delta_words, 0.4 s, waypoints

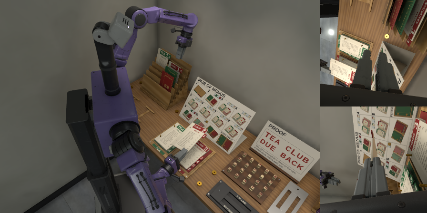R 131 1045 682, 67 -7 73, 19 98 -8, 2. L 117 779 1182, -25 93 -27, 65 37 67, 13. Base. Camera 1177, 0 72 70, 100 0 0

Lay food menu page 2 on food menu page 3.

R right 6 down 64 near 30 tipnear 2 cw 5 tipleft 4 close 2 L right 10 down 22 away 22 tipaway 8 ccw 2 tipright 6 B500500500
